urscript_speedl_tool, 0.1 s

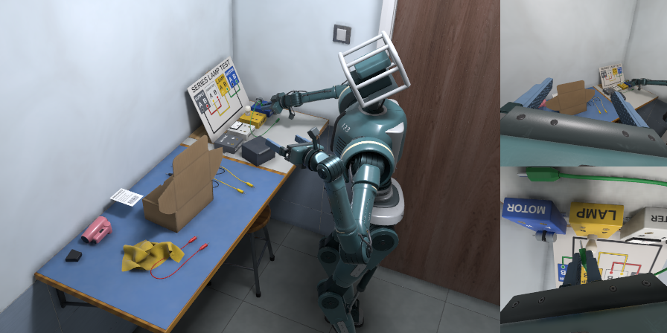R 68 1357 2441, -74 46 49, -39 30 -87, 11. L 102 910 1420, -59 7 80, 79 25 56, 110. Base. Camera 1460, 0 58 82, 100 0 0

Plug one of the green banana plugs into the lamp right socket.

speedl(in_tool([-0.026, -0.022, 0.045, 0.22, 0.07, 0.70]), a=5) # right
rq_move(255) # right
speedl(in_tool([0.000, 0.000, 0.000, 0.00, 0.00, 0.00]), a=5) # left
rq_move(0) # left
set_base([0.000, 0.000, 0.00])
